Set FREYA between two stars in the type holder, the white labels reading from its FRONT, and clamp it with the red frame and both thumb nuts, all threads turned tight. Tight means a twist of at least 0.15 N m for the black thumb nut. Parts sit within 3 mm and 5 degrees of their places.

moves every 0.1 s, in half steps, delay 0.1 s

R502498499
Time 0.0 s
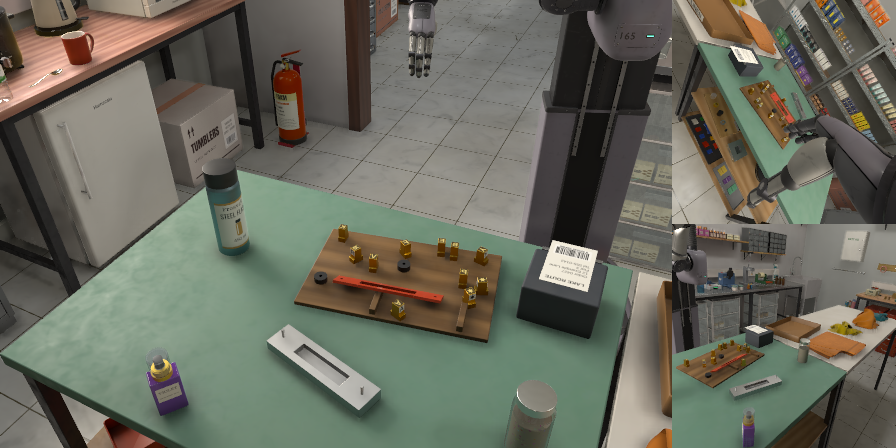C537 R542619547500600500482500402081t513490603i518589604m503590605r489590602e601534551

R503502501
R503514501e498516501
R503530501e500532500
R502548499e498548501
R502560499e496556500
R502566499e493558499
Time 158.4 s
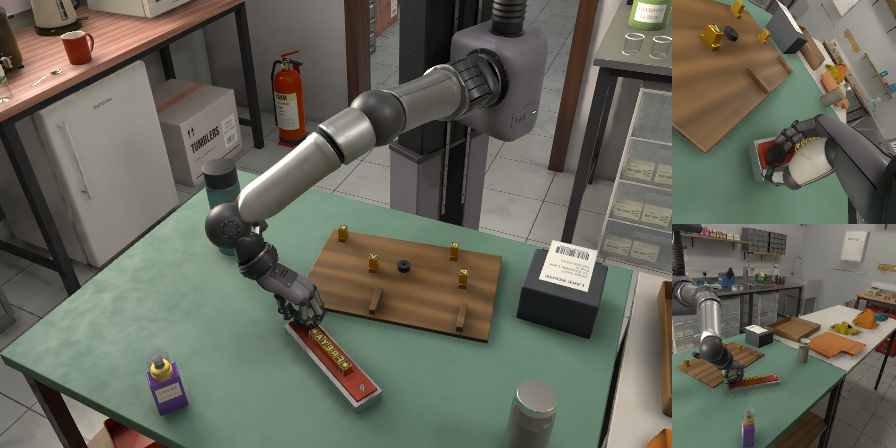C537 R478677425500600500595500470032t512517605i520561605m505561605r491534556e513610470

R501496502500486500500
hold
hold
hold
R504498502500502500500t500505500i500496500m500495500
R504498502500504500500
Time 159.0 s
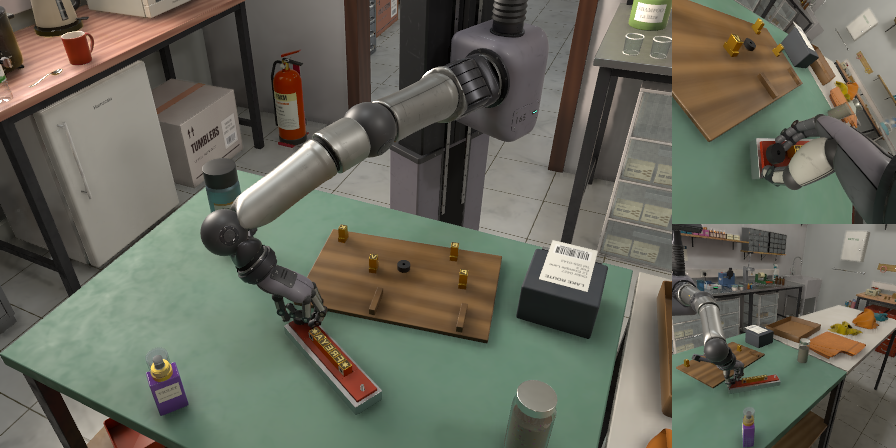C537 R477677425500600500598500481032t512517605i520561605m505562605r491534556e510616471

Rt500505500i500496500m500495500
R503498501500508500500t500505500i500496500m500495500
R503500501500524500500t500504500i500496500m500495500
R503500501498544501500t500502500i500498500m500495500
R503498501500578500500t500499500i500501500m500495500
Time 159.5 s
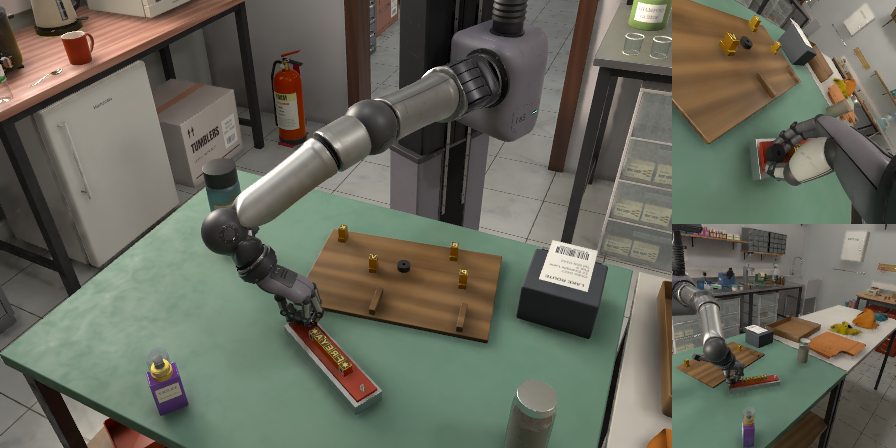C537 R478677425500600500597500475020t512523605i520556605m505554605r491534556e510614471

R503498501501608502500t501504499i500499500m500499499e555416484
R501498502501628502500t502510497i500497499m500498498r500500498
R500498504501636502500t502511497i500495499m500498498
R501496502500636500500r500500497e577428490
R503496501500636500500t502509498
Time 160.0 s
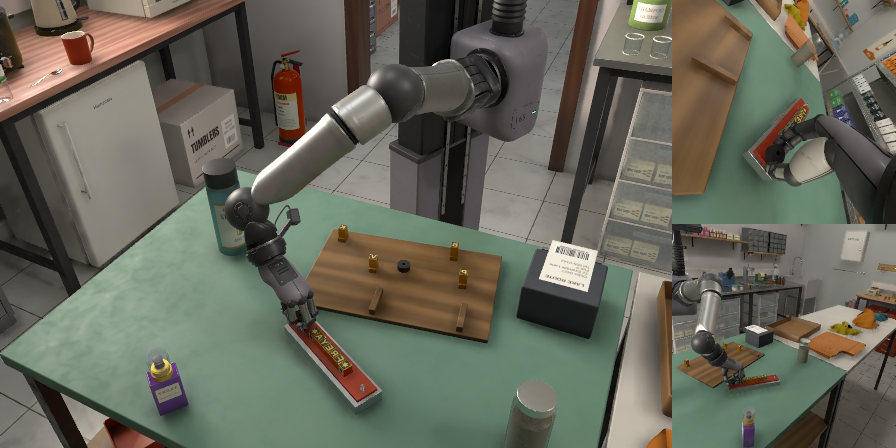C537 R477677425499600500555500416017t511524604i520554605m506552605r491534554e522597468

R504496500500636500500i499497499m499497499r500500498
R504498500500638500500r500500498
R504498500500638500500t503509498r500500498e592478484
R504498500500634500500r500500498
R505498497501614502500r500501498e559494491
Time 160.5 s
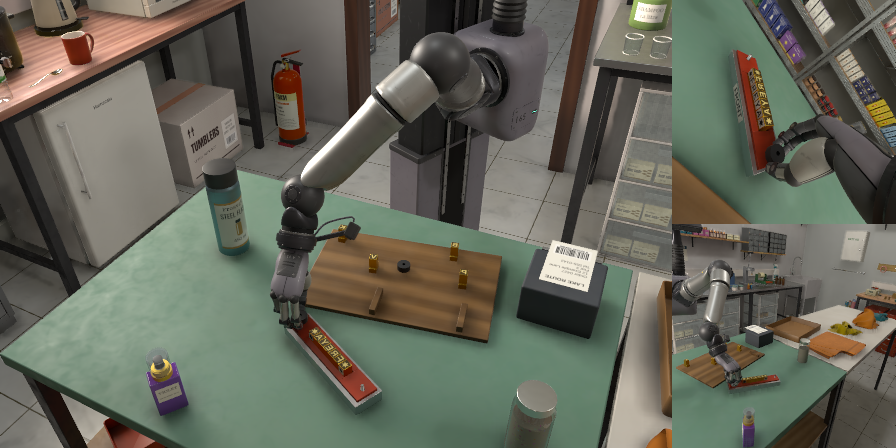C537 R477677425500600501459501409017t511524604i520554605m505551604r491534551e539587466

R504496495499590503500r500501498
R503496494497574502500r500501498
R501496495498568501500
R503498494500576500500r500501498
R503498494501586502500
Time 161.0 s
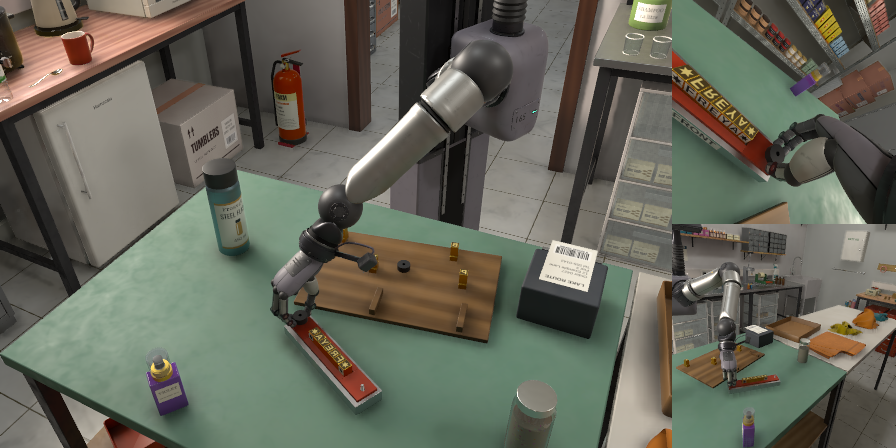C537 R477677426501600500410501456017t510523604i520554605m505551605r491535548e554591461

R504498495501596502500
R502498496501610502500
R502500496502624499500
R501500497503634501500e435592491
R502498499503638501500
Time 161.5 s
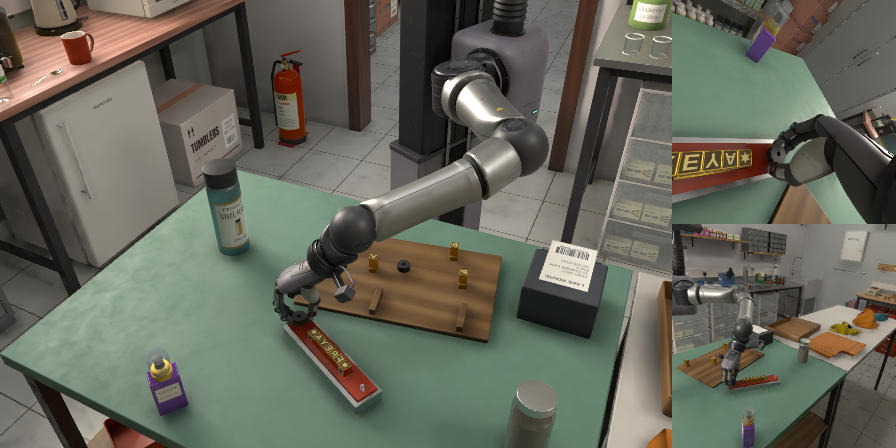C537 R477677425501600499403502525017t510524604i520554605m505552605r491536547e566620454

R502500499503638501500
R502500499503634501500
R500498500503614501500t505507498i499496499
R501498502503588501500
R499496503502554499500
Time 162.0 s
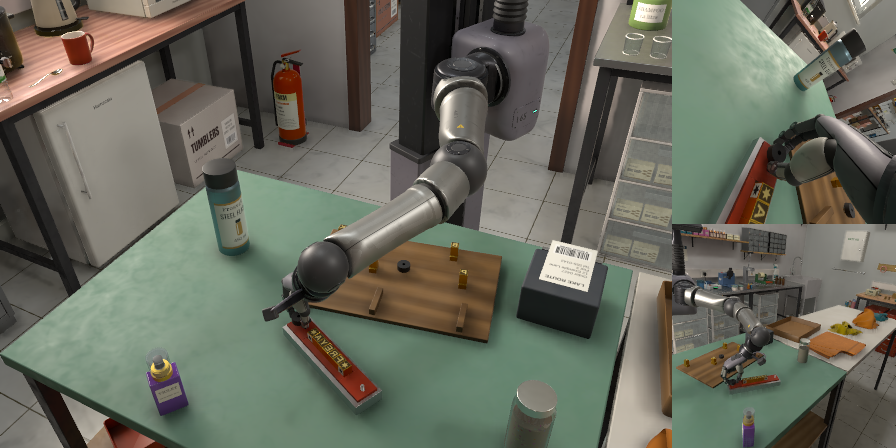C537 R478677425500600499466501594016t510525604i520555605m505553605r491536547e541627455

hold
hold
R500498504
hold
hold
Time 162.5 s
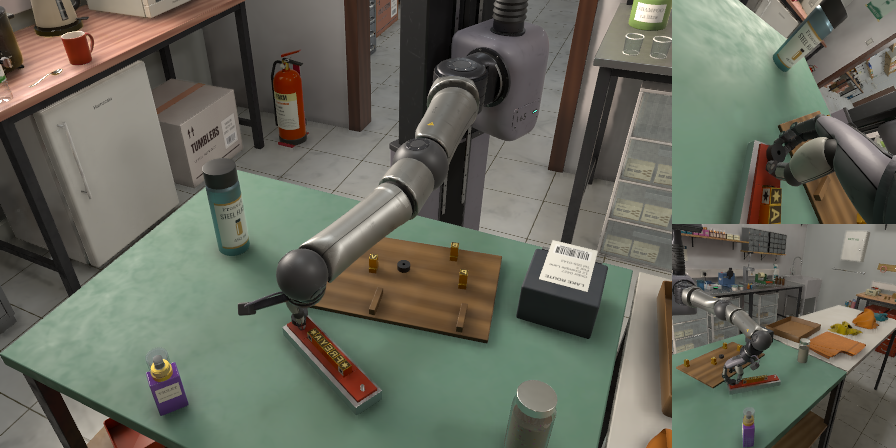C537 R478677425500600500489501599017t511525604i519555605m505552605r491536547e530627459

hold
R499498503500498500500t501503499i500498499m500498499
R499498503500496500500t500499500i500501500m500501500
R499498503500494500500t500499500i500502500m500502500
R499498503503490501500t500497500i500503500m500503500
R499498503502476499500t500496500i500504500m500504500
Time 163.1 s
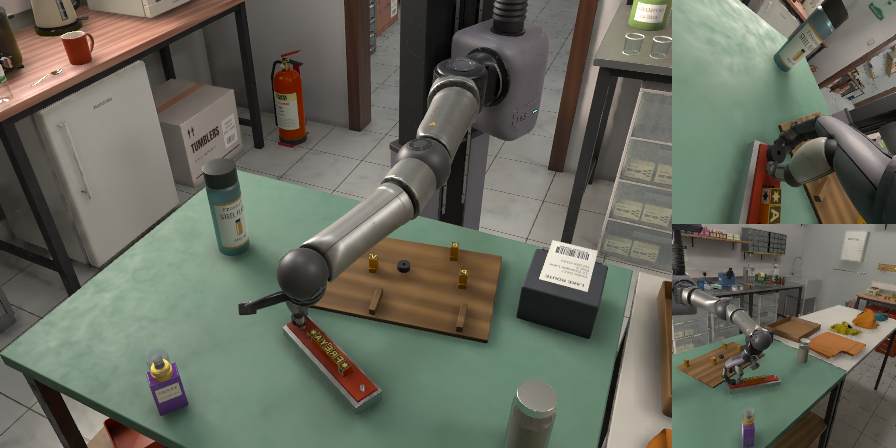C537 R478677425500600499488501599019t511523604i519557605m504553605r491536547e531627458

R500498504500456500500t501495500i500504500m500507500r500499502e571510479
R504498502500422500500r500499504
R504496502499392503500m501504500r500500505
R503496501501372502500r500499505
R502496503501364502500i501500500r500499504
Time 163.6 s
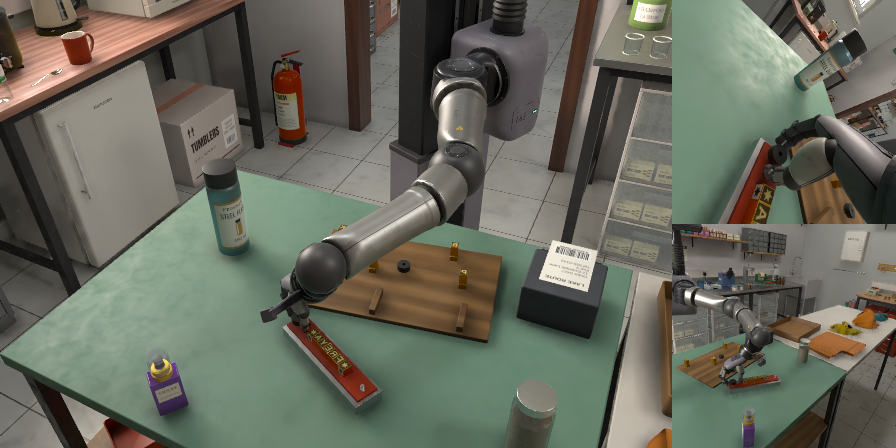C537 R477678425501600499451501587030t512518604i519561605m505561605r491535550e547628454

R500496504501362502500r500499503e602458505
R500498504501366502500r500499502
R500496504500378504500
R499496503500390504500
R499496503499402503500e444354528
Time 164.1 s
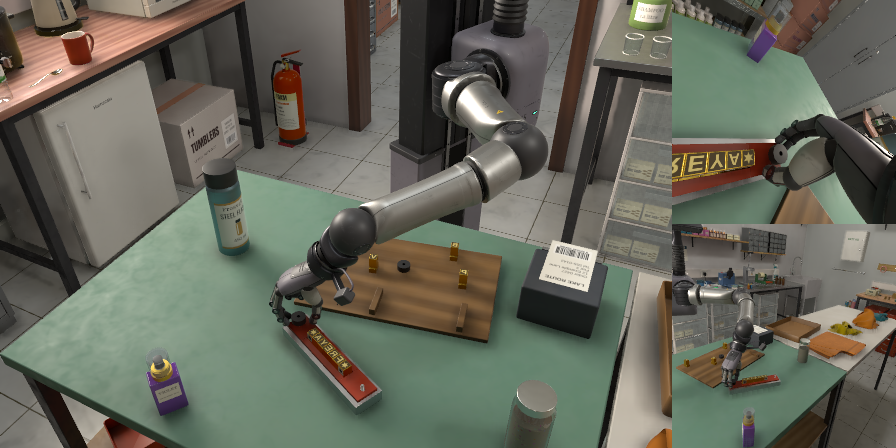C537 R478677425502600500400502509031t512518604i520561605m505561605r491533555e567617455

R499498503501414502500
R499498503501426502500
R502500503501432502500
R502500503503432501500e389424560
R504500502503414501500e418468538
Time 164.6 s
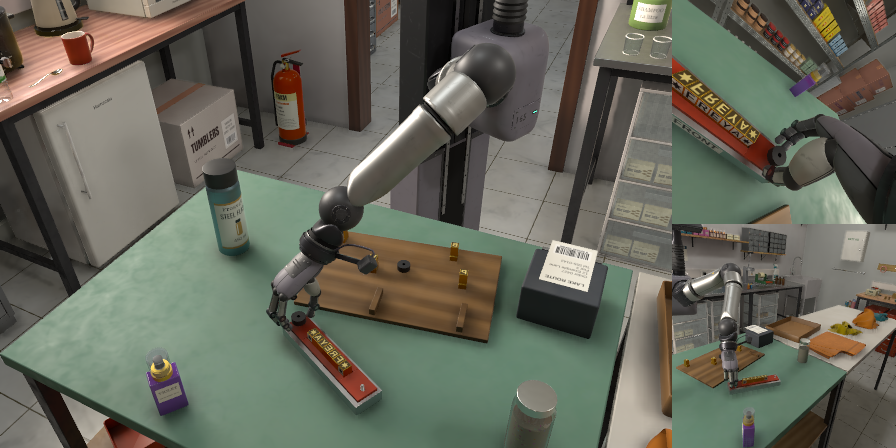C537 R477677425501600500414500449031t512518604i520561605m505561605r491533555e550588464

R503498501501394502500
R501496497498374504500
R500496500497366502500
R501498502498362501500
R502500503500362500500
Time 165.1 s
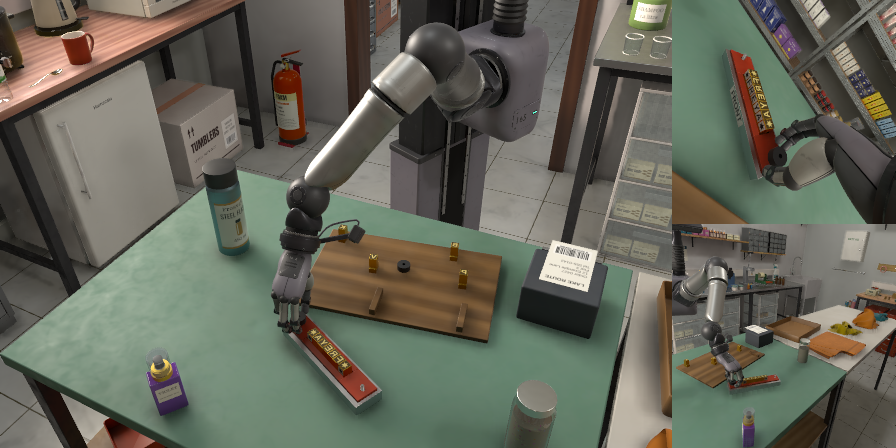C537 R477677424500600500472500404031t512518604i520561605m505561605r491533555e533585470

R504500502500364500500e425566502
R502498503500364500500
R505498504500364500500
R505500504502364499500
R509502504502380499500m501504501
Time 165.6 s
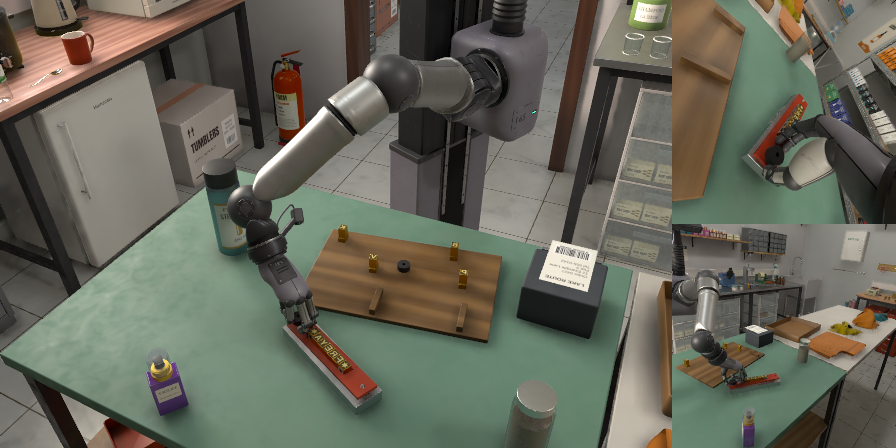C537 R477677424499600500566500425030t512518604i520561605m504558604r491533555e517598471

R505500501500404500500
R503498501500440500500m500505502
Rm500501501
hold
hold
